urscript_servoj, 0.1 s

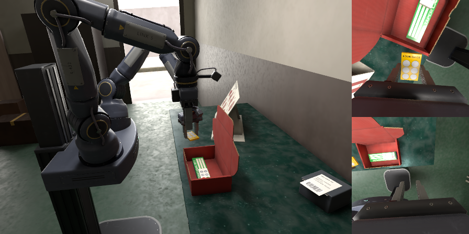R joints -35 6 -36 107 -18 69 6, 379 -269 349, 0 0 -100, 0 -100 0, 30. L joints -18 47 -3 107 -33 36 -28, 437 92 129, 2 2 -100, -96 -30 -2, 49. Torso joints 572. Base. Camera 301 -892 622, 6 93 -37, 99 -9 -6
servoj([-0.6095, 0.1017, -0.6231, 1.8716, -0.3140, 1.2013, 0.1047]) # right
rq_move(185) # right
servoj([-0.3095, 0.8195, -0.0463, 1.8633, -0.5832, 0.6281, -0.4930]) # left
rq_move(142) # left
set_torso([0.572])
set_base([0.000, 0.000, 0.0000])

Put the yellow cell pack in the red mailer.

servoj([-0.6091, 0.1016, -0.6232, 1.8714, -0.3131, 1.2013, 0.1038]) # right
servoj([-0.3771, 0.9238, 0.0258, 1.7318, -0.5793, 0.7044, -0.5408]) # left
rq_move(164) # left
set_base([0.000, 0.000, 0.0004])
